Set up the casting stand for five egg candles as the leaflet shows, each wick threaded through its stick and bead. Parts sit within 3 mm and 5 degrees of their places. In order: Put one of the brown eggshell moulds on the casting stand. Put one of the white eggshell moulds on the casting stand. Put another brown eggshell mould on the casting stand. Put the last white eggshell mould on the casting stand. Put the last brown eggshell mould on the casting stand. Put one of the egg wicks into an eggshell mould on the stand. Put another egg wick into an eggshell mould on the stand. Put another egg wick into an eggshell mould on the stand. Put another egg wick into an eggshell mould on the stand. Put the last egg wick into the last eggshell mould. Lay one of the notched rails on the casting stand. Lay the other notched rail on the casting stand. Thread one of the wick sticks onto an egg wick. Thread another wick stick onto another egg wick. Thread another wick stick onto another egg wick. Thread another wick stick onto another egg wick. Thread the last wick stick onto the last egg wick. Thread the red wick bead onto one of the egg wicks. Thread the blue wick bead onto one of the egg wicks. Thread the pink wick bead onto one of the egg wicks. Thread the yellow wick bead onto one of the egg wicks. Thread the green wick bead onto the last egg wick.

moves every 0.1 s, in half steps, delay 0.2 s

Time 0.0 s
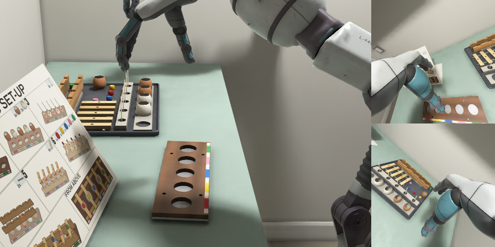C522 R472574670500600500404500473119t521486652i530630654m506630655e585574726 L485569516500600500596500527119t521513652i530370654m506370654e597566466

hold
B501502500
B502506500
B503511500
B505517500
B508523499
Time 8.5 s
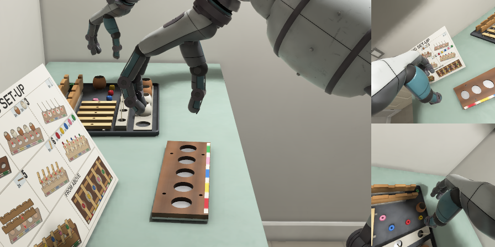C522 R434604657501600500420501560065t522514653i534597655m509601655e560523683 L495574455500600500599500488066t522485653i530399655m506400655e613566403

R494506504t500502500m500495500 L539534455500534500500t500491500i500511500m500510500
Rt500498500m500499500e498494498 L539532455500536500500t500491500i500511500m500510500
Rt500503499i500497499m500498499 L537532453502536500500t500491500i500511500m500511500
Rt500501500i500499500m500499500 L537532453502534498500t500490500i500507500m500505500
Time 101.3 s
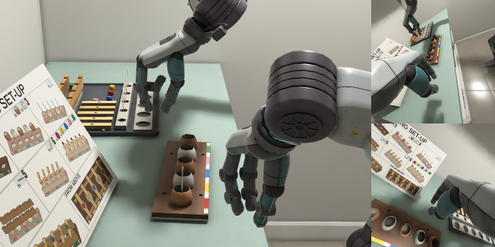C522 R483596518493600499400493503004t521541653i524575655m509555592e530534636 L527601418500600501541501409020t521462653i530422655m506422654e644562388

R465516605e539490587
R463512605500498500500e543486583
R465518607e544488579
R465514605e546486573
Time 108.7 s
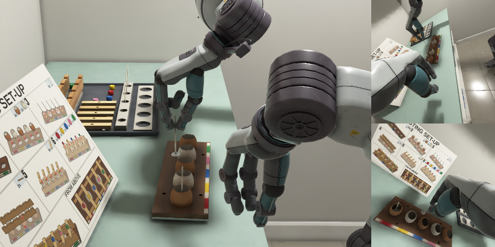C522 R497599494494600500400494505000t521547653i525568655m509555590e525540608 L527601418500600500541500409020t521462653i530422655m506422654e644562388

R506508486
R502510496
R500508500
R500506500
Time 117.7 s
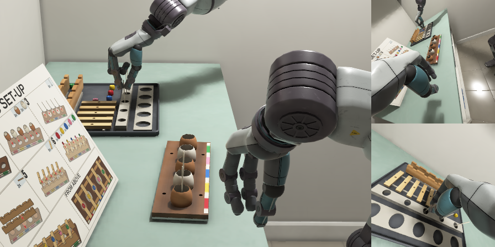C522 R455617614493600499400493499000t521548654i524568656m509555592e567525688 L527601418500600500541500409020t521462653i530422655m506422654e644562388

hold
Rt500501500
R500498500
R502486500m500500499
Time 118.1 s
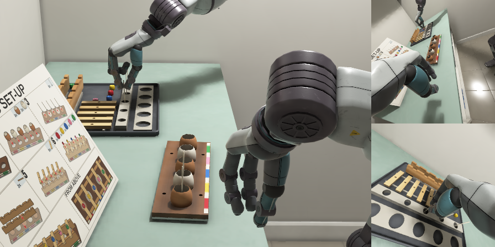C522 R455617614493600499400493499000t521547653i525568655m509555591e567525688 L527601418500600500541500409020t521462653i530422655m506422654e644562388

R502470500
R500448500
R500436500e508474510
R500442500
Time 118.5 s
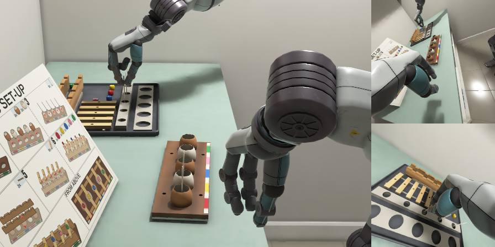C522 R455610614493600499400493499000t521547653i525568655m509555591e568523689 L527601418500600500541500409020t521462653i530422655m506422654e644562388

R500460500
R500482500
hold
hold
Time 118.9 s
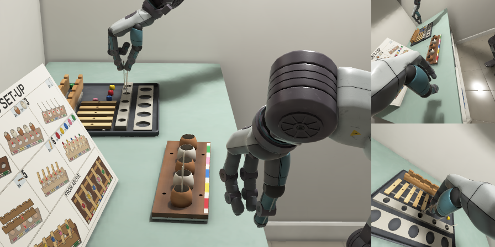C522 R456601614493600499400493499000t521547653i525568655m509555591e569520691 L527601418500600500541500409020t521462653i530422655m506422654e644562388

hold
R502494498
R504490494
R507486482
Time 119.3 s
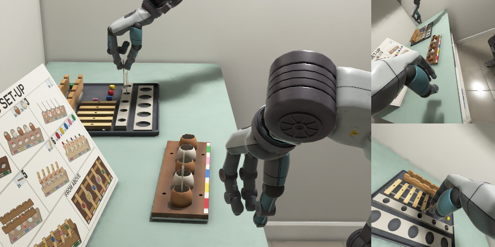C522 R456601614493600499400493499000t521547653i525568655m509555591e569520691 L527601418500600500541500409020t521462653i530422655m506422654e644562388

R513486466
R522486449
R528488433502502500500
R535494417e469504475
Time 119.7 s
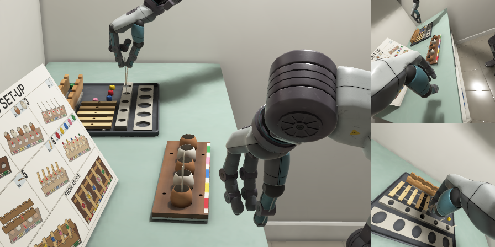C522 R458598607493600499400493500000t521547653i525568655m509555591e568520690 L527601418500600500541500409020t521462653i530422655m506422654e644562388

R537498407e463506469
R539500401e459514463
R541502399500502500500e457518459
R543504397e453518453
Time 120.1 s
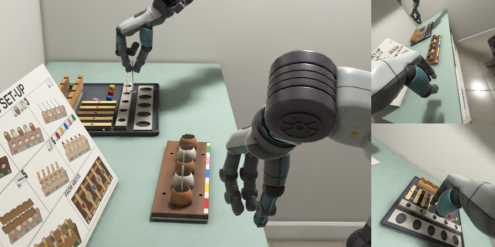C522 R466597588493600500400493500000t521547653i525568655m509555591e560522683 L527601418500600500541500409020t521462653i530422655m506422654e644562388

R543504397e452518447
R541504399500502500500e450520440
R541504399e450520436
R543504397e450522430
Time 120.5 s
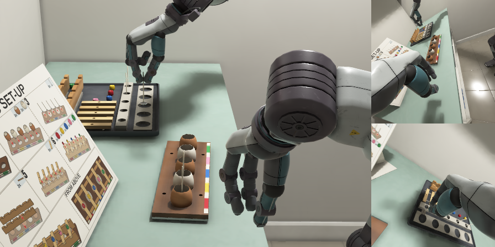C522 R476597566492600500400492502000t521547653i525568655m509555591e550526672 L527601418500600500541500409020t521462653i530422655m506422654e644562388

R541502399500502498500e450522426
R541504399e452522421
R543504399e455522415
R543502397e457520411
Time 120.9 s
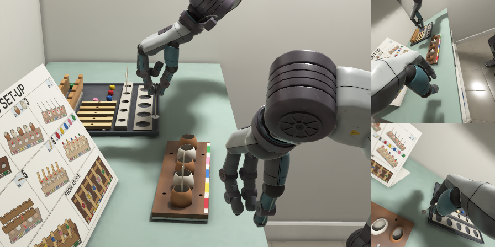C522 R485598544493600499400493503000t521547653i525568655m509555591e539531656 L527601418500600500541500409020t521462653i530422655m506422654e644562388

R543504399500502500500e461522407
R539502403e465520407
R537502407e471518409
R532508421e478518419
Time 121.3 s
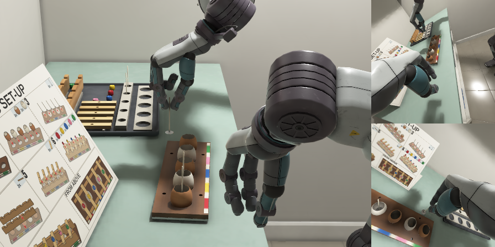C522 R494599522493600499400493504000t521547653i525568655m509555591e531536637 L527601418500600500541500409020t521462653i530422655m506422654e644562388

R528506437e484514433
R521506455500502500500e492512450
R513510468e495510466
R506508484
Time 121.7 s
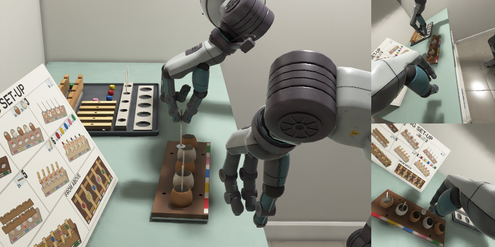C522 R500600507493600500400493505000t521547653i525568655m509555591e527539622 L527601418500600500541500409020t521462653i530422655m506422654e644562388

R504512496
R500508500
R498504500
R500504500
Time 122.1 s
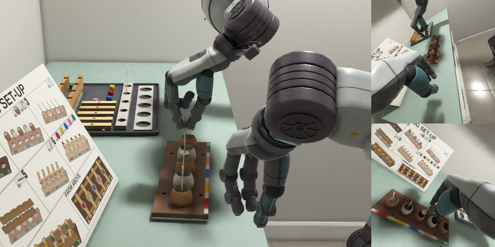C522 R501602505493600500400493505000t521547653i525568655m509555591e527540619 L527601418500600500541500409020t521462653i530422655m506422654e644562388

hold
hold
hold
hold
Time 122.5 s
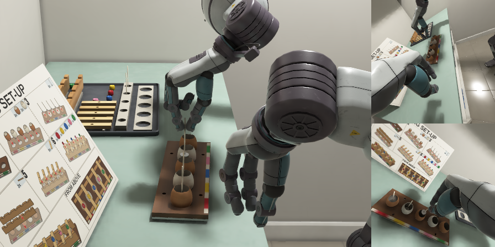C522 R501603505493600500400493505000t521547653i525568655m509555591e527541619 L527601418500600500541500409020t521462653i530422655m506422654e644562388

hold
hold
R500504500
R502510500502500500500
R502518498
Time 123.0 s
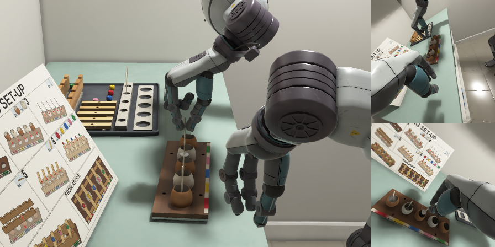C522 R501603505493600500400493505000t521547653i525568655m509555591e527541619 L527601418500600500541500409020t521462653i530422655m506422654e644562388

R502524498502500500500
R502528500
R500530500
R500530500
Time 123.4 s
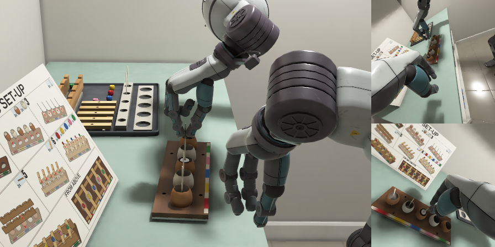C522 R501608505493600501400493505000t521547653i525568655m509555591e528543618 L527601418500600500541500409020t521462653i530422655m506422654e644562388

R500528500e502508498
R500522500
R500518500
R500512500
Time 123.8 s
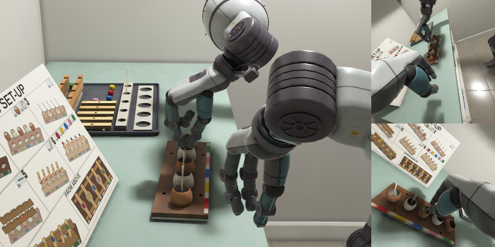C522 R501614505493600501400493505000t521547653i525568655m509555591e528546618 L527601418500600500541500409020t521462653i530422655m506422654e644562388

R500506500
R500502500
hold
hold
hold
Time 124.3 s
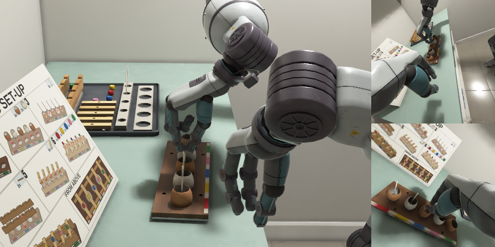C522 R501615505493600501400493505000t521547653i525568655m509555591e529547618 L527601418500600500541500409020t521462653i530422655m506422654e644562388

R500500500500498500500t500499500i500501500
hold
Rt500499500i500501500
Rt500499500i500501500
Rt500498500i500503500
Rt500495500i499506500m500500501
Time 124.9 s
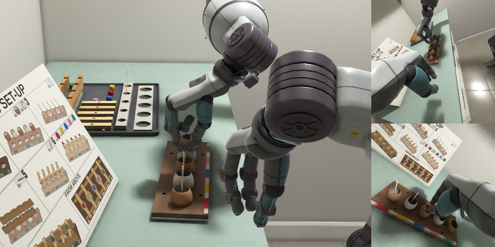C522 R501615505493600501400493504000t521546653i525569655m509555591e529546618 L527601418500600500541500409020t521462653i530422655m506422654e644562388

Ri499506500m500500502
R500492500
R500482500500502500500
R500466500
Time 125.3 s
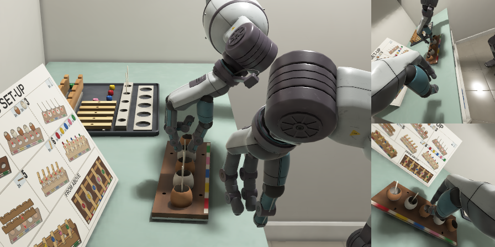C522 R501615505493600501400493504002t521542653i524575655m509555592e529546618 L527601418500600500541500409020t521462653i530422655m506422654e644562388

R500452502e492474504
R498436506e490464508
R496428510e492462514
R491434524e495464526
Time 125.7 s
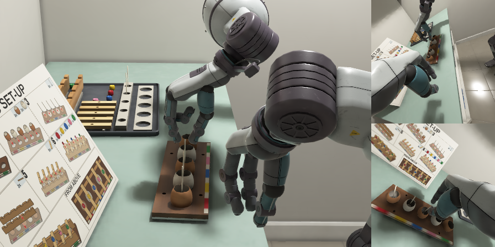C522 R501607505493600501400493505004t521541654i524576655m509555593e527541619 L527601418500600500541500409020t521462653i530422655m506422654e644562388

R487444540e501466542
R480462557e510472560
R474478573500498498500e518478575
R469496587e527484589
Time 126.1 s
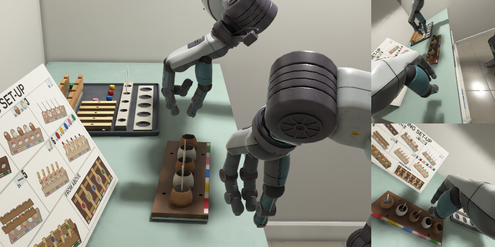C522 R499593512493600501400493505004t521541654i524576655m509555593e527534628 L527601418500600501541501409020t521462653i530422655m506422654e644562388

R467510599e535490595
R463510601e541486597
R463516601500498500500e545488593
R465516601e549488590
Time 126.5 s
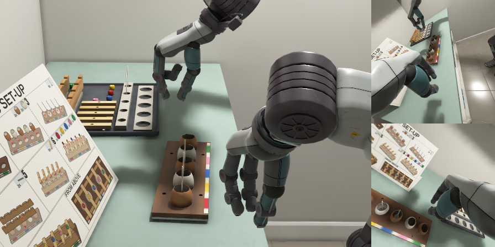C522 R492593531493600501400493504004t521541654i524576655m509555593e535531648 L527601418500600501541501409020t521462653i530422655m506422654e644562388

R465514601e551486586
R465512601e552484582
R465516603500498500500e554486576
R463514603e556486572
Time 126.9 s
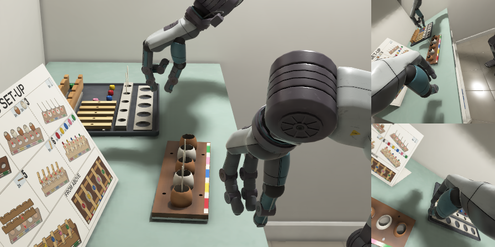C522 R483596556494600501400493503004t521541654i524576655m509555593e545528666 L527601418500600501541501409020t521462653i530422655m506422654e644562388

R463510601498500502500e554484564
R465514601e552484558
R465516601500498500500e552486554
R463512601e551484548
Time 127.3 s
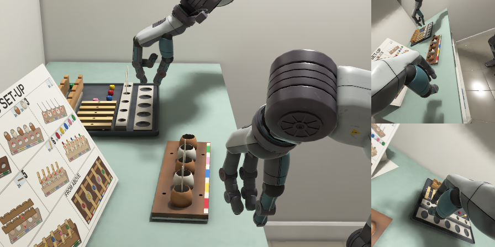C522 R477599576493600500400493502004t521541654i524576655m509555593e557525680 L527601418500600501541500409020t521462653i530422655m506422654e644562388

R465514601e549486543
R465516601e545488539
R465514601498498502500e543488535
R465512601e541490531
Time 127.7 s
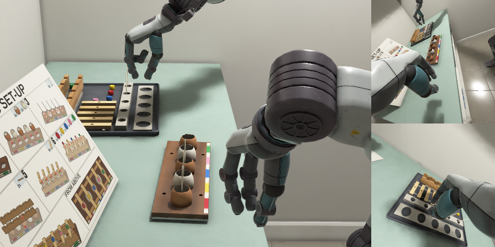C522 R469602598493600501400493501004t521541654i524576655m509555593e567522689 L527601418500600501541500409020t521462653i530422655m506422654e644562388

R465512601e533488525
R467514595500500500500
R469514585
R476508567
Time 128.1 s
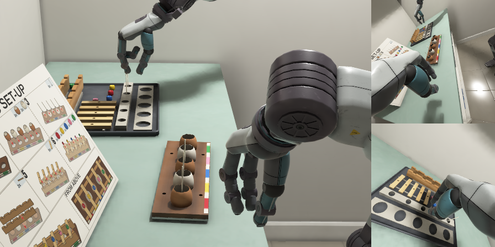C522 R461605620493600500400493500004t521541654i524576655m509555593e575519695 L527601418500600500541500409020t521462653i530422655m506422654e644562388

R482506553500498500500
R487504538
R491504522
hold
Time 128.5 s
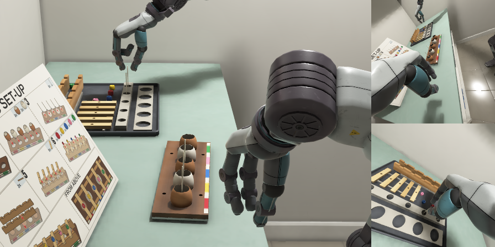C522 R456607634493600500400493499004t521541654i524576655m509555593e577519696 L527601418500600500541500409020t521462653i530422655m506422654e644562388

hold
R500500500
hold
hold
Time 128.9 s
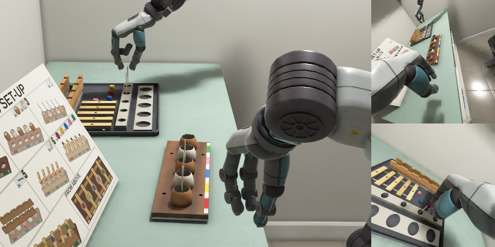C522 R455608636493600500400493499004t521541654i524576655m509555593e577519697 L527601418500600500541500409020t521462653i530422655m506422654e644562388

hold
R500506494
R498512490
R496522488
R496528490500502502500
R498530494
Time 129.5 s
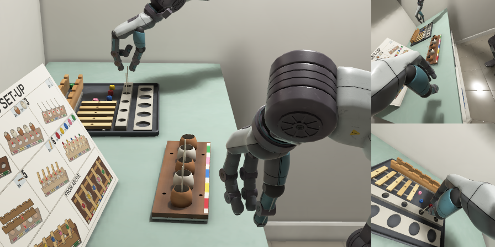C522 R455609634493600500400493499004t521541654i524576655m509555593e576520695 L527601418500600500541500409020t521462653i530422655m506422654e644562388

R500526500
R500518500
R500512500t500504500i500498500
Rt501507500i501495500
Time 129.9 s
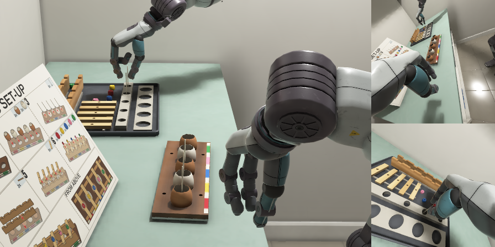C522 R455615633492600500400492500004t521541654i524576655m509555593e575522694 L527601418500600500541500409020t521462653i530422655m506422654e644562388

R500502500i501494500
Rt501506500i501494500
Rt500505500i501494500
Rt500501499i500497499
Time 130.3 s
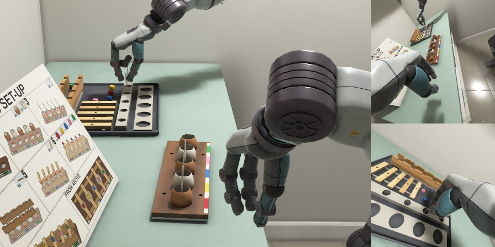C522 R455616633492600500400492500000t522548654i525570655m509555593e575523694 L527601418500600500541500409020t521462653i530422655m506422654e644562388

Ri500499499m500500499
R500502500t500501499
Rm500499498
hold
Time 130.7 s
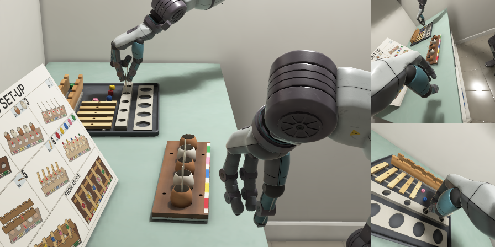C522 R455616633492600500400492500000t522548653i525569655m509555592e575523694 L527601418500600500541500409020t521462653i530422655m506422654e644562388

hold
R500486500
R500468500
R500446500e506476506
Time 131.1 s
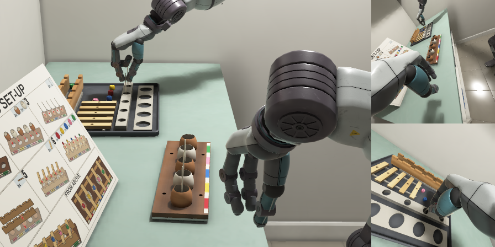C522 R455616633492600500400492500000t522548653i524569655m509554591e575522694 L527601418500600500541500409020t521462653i530422655m506422654e644562388

R502436500
R500442500
R502464502
R498480500
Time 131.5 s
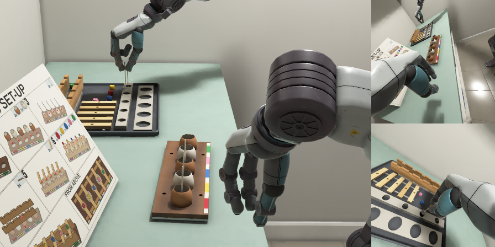C522 R455604633492600500400492500000t522548653i524569655m509554591e577518696 L527601418500600500541500409020t521462653i530422655m506422654e644562388

hold
hold
hold
R502494498
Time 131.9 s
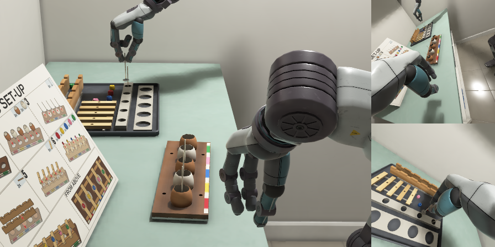C522 R455601633492600500400492500000t522548653i524569655m509554591e577517697 L527601418500600500541500409020t521462653i530422655m506422654e644562388

R504490494
R509488480
R515486466
R522486449
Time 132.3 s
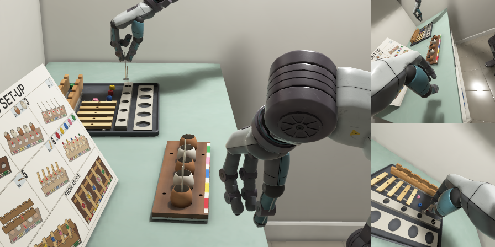C522 R455600632492600500400492500000t522548653i524569655m509554591e577517697 L527601418500600500541500409020t521462653i530422655m506422654e644562388

R528488433
R535492415500502498500
R539498405
R541502399e465510475
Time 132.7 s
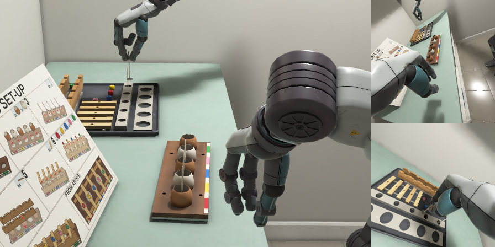C522 R461597620492600500400492500000t522548653i524569655m509554591e575518695 L527601418500600500541500409020t521462653i530422655m506422654e644562388

R543504395e459508469
R543502395500502500500e455512465
R543502397e453518461
R543504397e449520454
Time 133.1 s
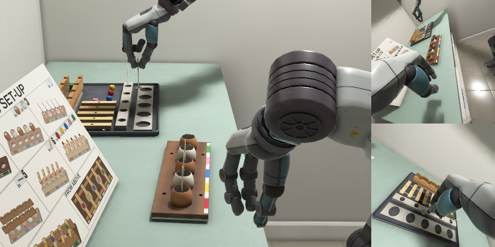C522 R470597597493600500400493501000t522548653i524569655m509554591e566521689 L527601418500600500541500409020t521462653i530422655m506422654e644562388

R541502397e448520448
R541504397502502498500e444522442
R543504395e442524436
R543504395500502500500e444524432
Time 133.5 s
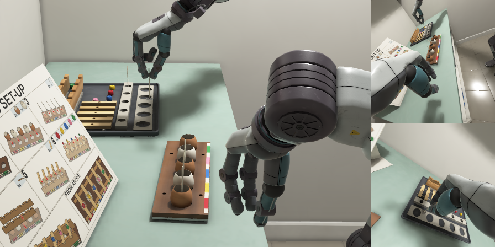C522 R479598575493600500400493502000t522548653i524569655m509554591e555525678 L527601418500600500541500409020t521462653i530422655m506422654e644562388

R543502395e444522426
R543504397e446524420
R543504397e449524414
R543504399e451524410
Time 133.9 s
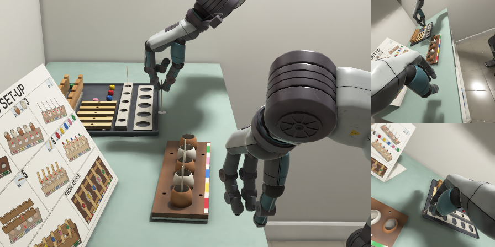C522 R489598552493600500400493504000t522548653i524569655m509554591e543530662 L527601418500600500541500409020t521462653i530422655m506422654e644562388

R541504405502502498500e457524411
R535506417e464522419
R528504433e474516433
R521510453e481516451
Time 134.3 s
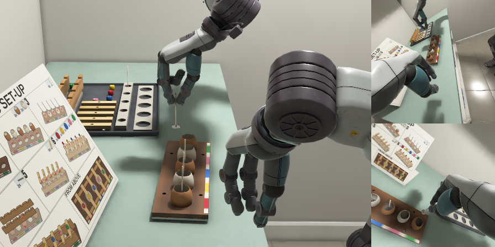C522 R498599531493600501400493504000t522548653i524569655m509554591e534535643 L527601418500600500541500409020t521462653i530422655m506422654e644562388

R515510466e489512466
R507508482
R502508492
R502510500
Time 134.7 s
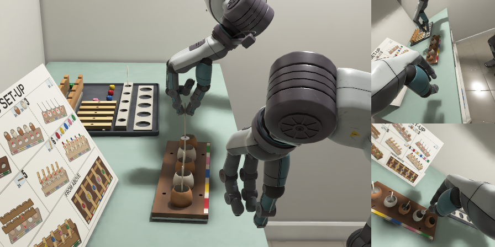C522 R502601521494600501400494504000t522548653i524569655m509554591e531538635 L527601418500600500541500409020t521462653i530422655m506422654e644562388

R500506502
hold
R500502500
hold
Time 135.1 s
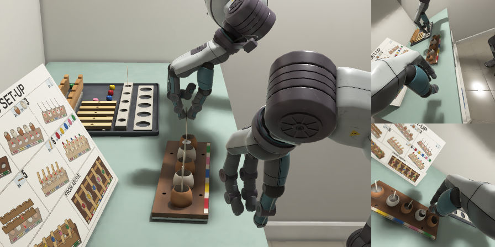C522 R502602521494600501400494504000t522548653i524569655m509554591e531539635 L527601418500600500541500409020t521462653i530422655m506422654e644562388

hold
hold
hold
hold
